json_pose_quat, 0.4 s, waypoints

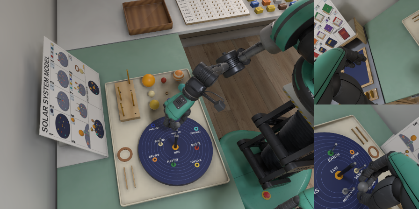R 518 -128 118, -3 -2 -100, 98 19 -3, 15, tips 15 30 124, 24 60 126, 6 60 125, -10 41 60, -22 40 54. L 404 252 320, 0 0 -100, -100 -1 0, 96, tips 15 12 123, 21 -106 124, 4 -106 125, -12 -107 122, -28 -104 102. Base. Camera 717 257 911, -17 -52 -84, -94 34 -2
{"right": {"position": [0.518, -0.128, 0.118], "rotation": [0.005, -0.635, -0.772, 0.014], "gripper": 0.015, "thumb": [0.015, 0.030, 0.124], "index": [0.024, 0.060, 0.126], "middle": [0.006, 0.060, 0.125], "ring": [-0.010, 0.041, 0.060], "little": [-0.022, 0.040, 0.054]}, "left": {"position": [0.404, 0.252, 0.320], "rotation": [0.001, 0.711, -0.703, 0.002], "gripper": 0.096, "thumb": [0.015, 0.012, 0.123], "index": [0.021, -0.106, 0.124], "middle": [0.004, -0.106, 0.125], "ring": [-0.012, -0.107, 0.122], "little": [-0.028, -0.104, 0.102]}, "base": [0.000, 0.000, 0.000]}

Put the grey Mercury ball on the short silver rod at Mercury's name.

{"right": {"position": [0.519, -0.125, 0.114], "rotation": [0.007, -0.635, -0.773, 0.010], "gripper": 0.000, "thumb": [0.016, 0.037, 0.122], "index": [0.023, 0.055, 0.124], "middle": [0.006, 0.058, 0.124], "ring": [-0.011, 0.042, 0.059], "little": [-0.021, 0.040, 0.054]}}
